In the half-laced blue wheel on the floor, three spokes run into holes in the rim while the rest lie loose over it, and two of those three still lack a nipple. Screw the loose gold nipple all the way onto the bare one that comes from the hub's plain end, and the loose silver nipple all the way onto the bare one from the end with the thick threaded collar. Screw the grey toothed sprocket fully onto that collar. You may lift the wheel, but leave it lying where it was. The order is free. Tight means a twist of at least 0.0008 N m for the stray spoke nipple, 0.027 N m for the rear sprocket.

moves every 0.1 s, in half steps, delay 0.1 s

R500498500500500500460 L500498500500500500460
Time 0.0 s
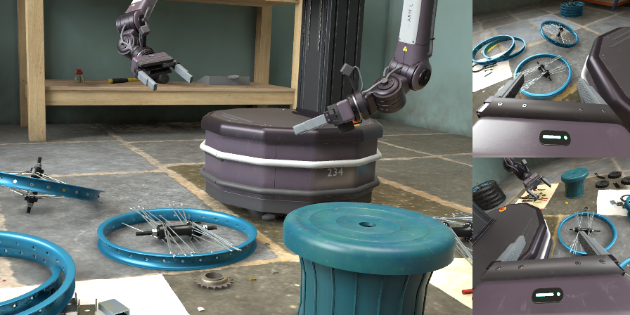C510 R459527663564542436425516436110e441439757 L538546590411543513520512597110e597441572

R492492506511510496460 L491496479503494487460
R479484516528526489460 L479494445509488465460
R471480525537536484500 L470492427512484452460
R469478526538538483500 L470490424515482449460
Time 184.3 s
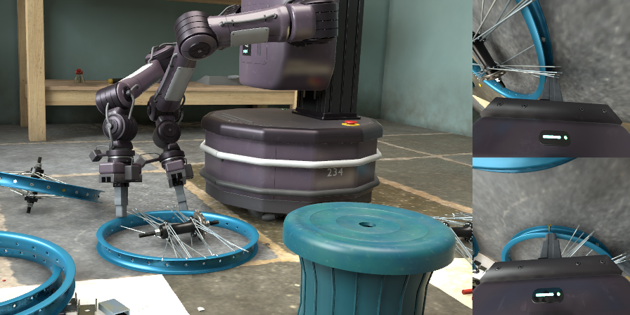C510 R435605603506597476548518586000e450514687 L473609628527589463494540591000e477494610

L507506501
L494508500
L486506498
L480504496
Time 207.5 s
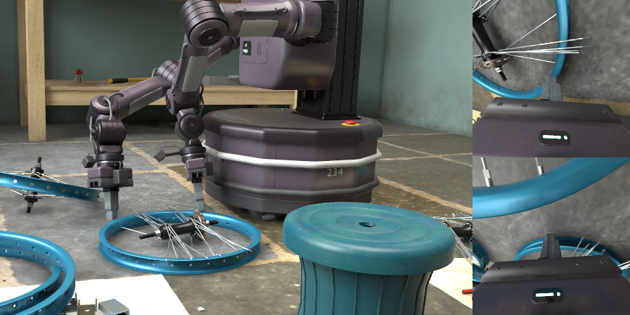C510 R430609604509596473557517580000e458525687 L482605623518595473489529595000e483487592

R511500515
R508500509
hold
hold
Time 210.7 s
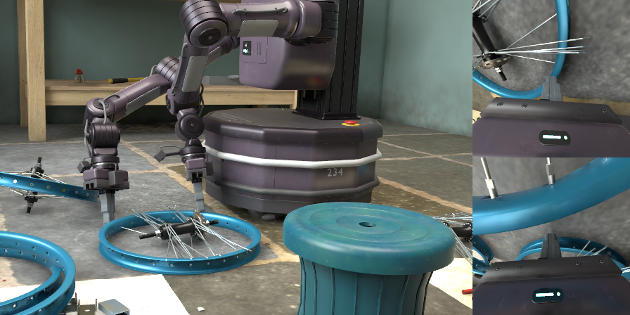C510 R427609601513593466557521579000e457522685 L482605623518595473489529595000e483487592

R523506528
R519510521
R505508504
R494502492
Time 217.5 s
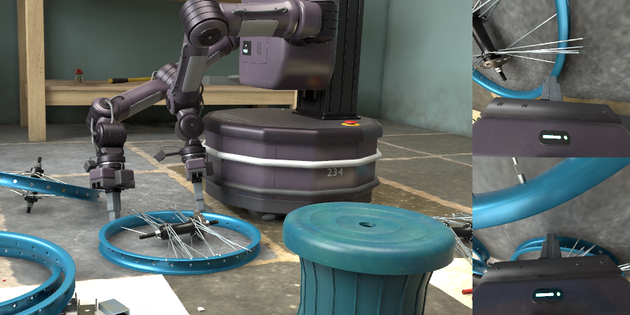C510 R431610605513593466557521579000e456528693 L482605623518595473489529595000e483487592

R489496485
R486494483
R487494484
R494492492
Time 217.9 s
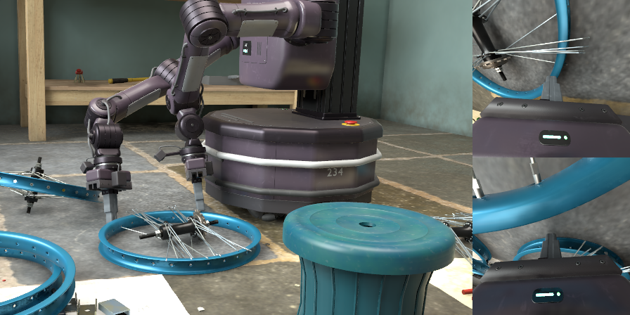C510 R428610602513593466557521579000e457523687 L482605623518595473489529595000e483487592

R500490500
R513496516
R523504528
R517510523
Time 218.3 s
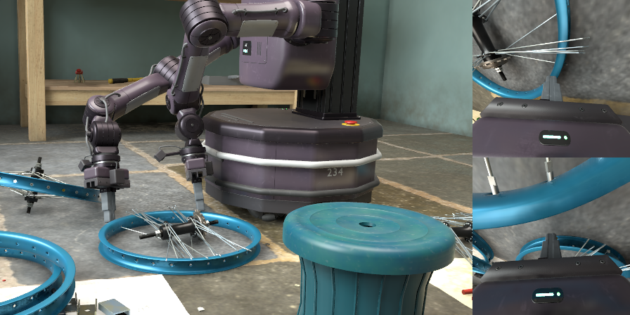C510 R429609602513593466557521579000e456524688 L482605623518595473489529595000e483487592

R505508504
R494502492
R489496485
R486494483
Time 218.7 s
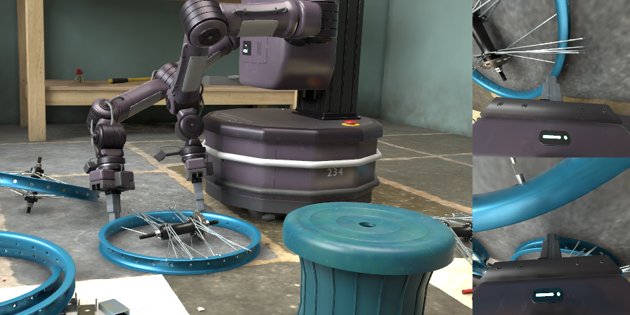C510 R430610604513593466557521579000e456527691 L482605623518595473489529595000e483487592

R487494484
R494492492
R500490500
R513496516
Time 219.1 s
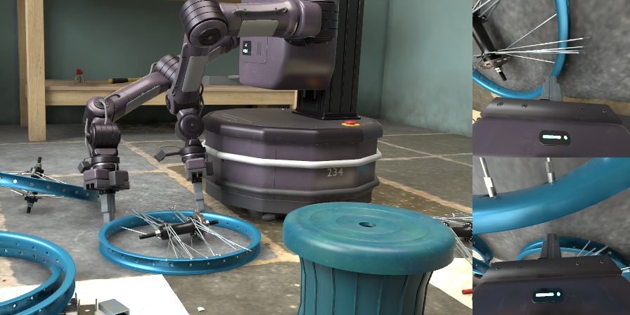C510 R428609601513593466557521579000e457521684 L482605623518595473489529595000e483487592

R525504529
R517510523
R505508504
R494502492
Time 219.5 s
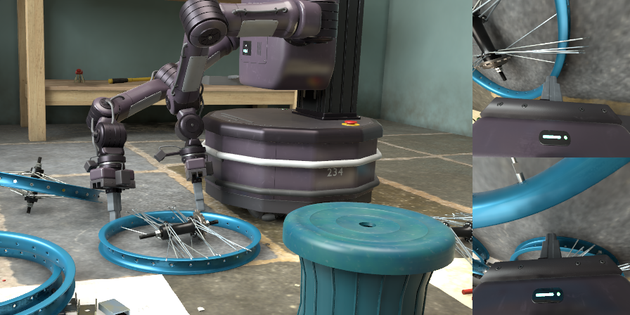C510 R431610605513593466557521579000e456528693 L482605623518595473489529595000e483487592

R489496485
R486494483
R486492483
R492490491
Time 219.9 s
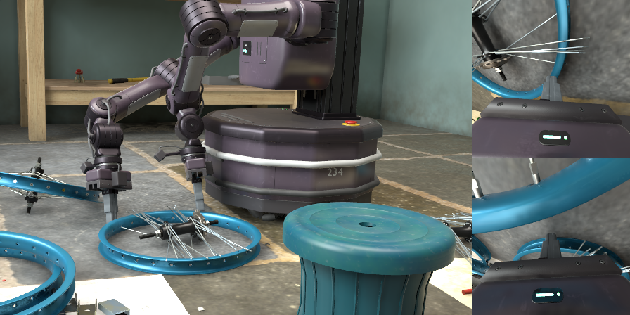C510 R429610602513593466557521579000e456523687 L482605623518595473489529595000e483487592

R502490501
R514498517
R522506530
R517510520
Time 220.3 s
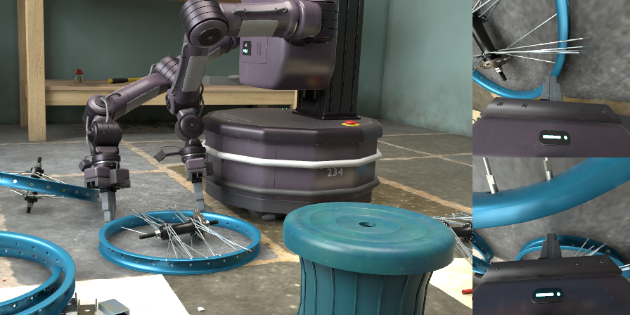C510 R429609602513593466557521579000e456524688 L482605623518595473489529595000e483487592

R505508504
R495502493
R489496485
R486494483
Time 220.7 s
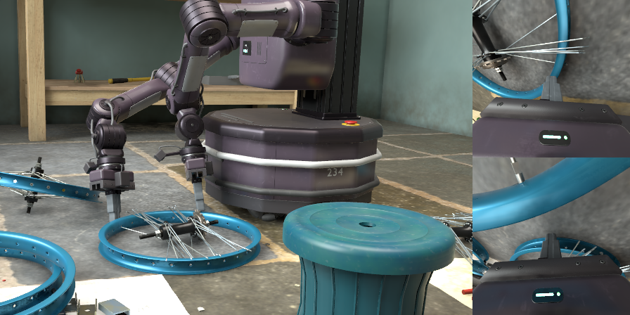C510 R430610604513593466557521579000e456526691 L482605623518595473489529595000e483487592

R487492484
R492490491
R500490500
R508494515
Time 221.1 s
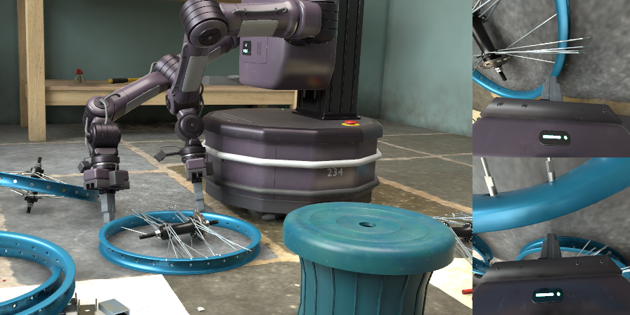C510 R428609601513593466557521579000e457521684 L482605623518595473489529595000e483487592

R519500527
R520502525
R516502519
R510500513
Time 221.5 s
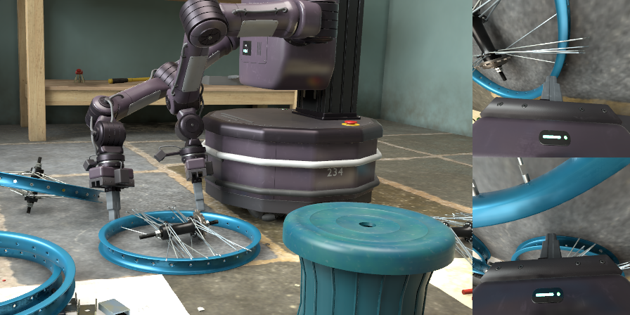C510 R431609605513593466557521579000e455527693 L482605623518595473489529595000e483487592

R505500510
hold
hold
hold
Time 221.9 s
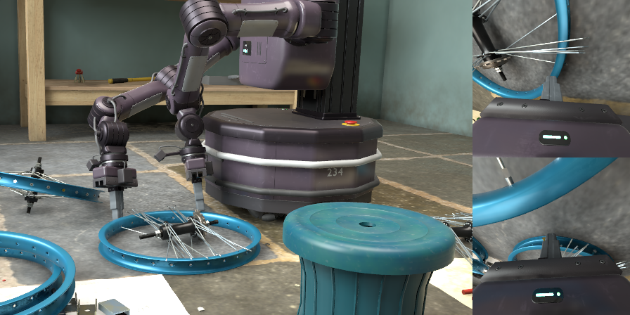C510 R432609607513593466557521579000e455529696 L482605623518595473489529595000e483487592

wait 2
R499500492497500497500
R499502483495498496500
R499504486497498497500
R495506493
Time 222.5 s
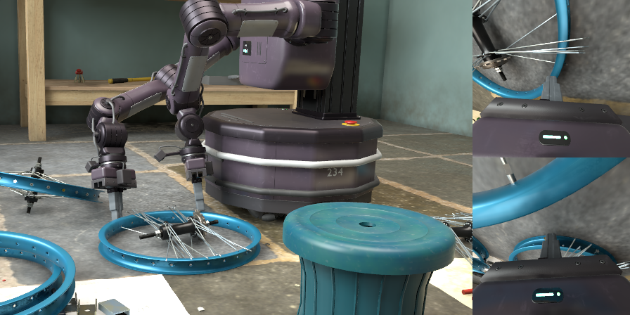C510 R432610605515592465557521579000e456528694 L482605623518595473489529595000e483487592

R492502491
R488498487
R484496481
R487494484
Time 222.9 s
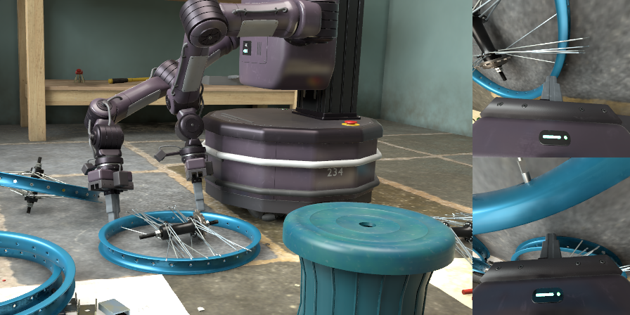C510 R430610603515592464557521579000e456524689 L482605623518595473489529595000e483487592

R494492492
R500492500
R513496516
R525504529
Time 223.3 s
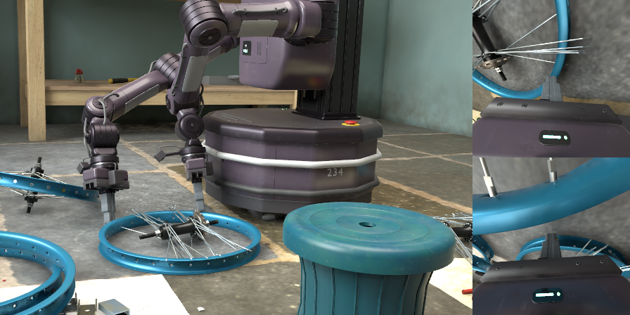C510 R428609600515592464557521579000e456520684 L482605623518595473489529595000e483487592

R519510521
R505508504
R492502491
R486496485
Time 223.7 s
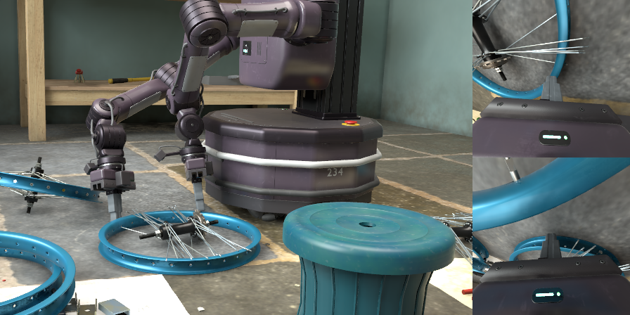C510 R431611604515592464557521579000e456527692 L482605623518595473489529595000e483487592

R486496483
R489496485
R494492492
R500490500
